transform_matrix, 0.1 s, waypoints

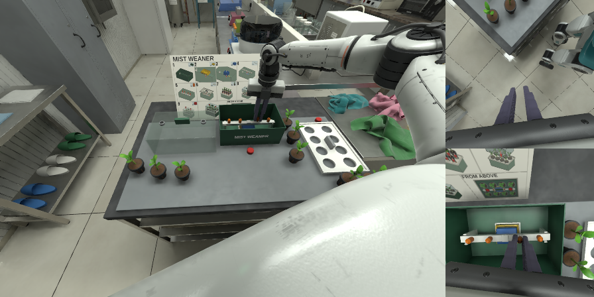R 557 -374 97, 1 0 -100, -50 -86 0, 12. L 308 362 290, 1 0 -100, -84 -54 -1, 20. Base. Head -23 52. Camera 136 -27 530, 58 -24 -78, -39 -92 0
right matrix: 0.864 -0.503 0.013 0.557 -0.503 -0.865 -0.004 -0.374 0.013 -0.003 -1.000 0.097; gripper: 0.012
left matrix: 0.544 -0.839 0.008 0.308 -0.839 -0.544 0.001 0.362 0.003 -0.008 -1.000 0.290; gripper: 0.020
base: 0.000 0.000 0.000
head: -0.396 0.899

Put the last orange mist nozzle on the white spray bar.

right matrix: 0.868 -0.496 0.007 0.556 -0.496 -0.869 -0.004 -0.375 0.008 0.000 -1.000 0.075; gripper: 0.000
left matrix: 0.543 -0.840 0.010 0.311 -0.840 -0.543 -0.005 0.360 0.010 -0.006 -1.000 0.291
head: -0.394 0.899
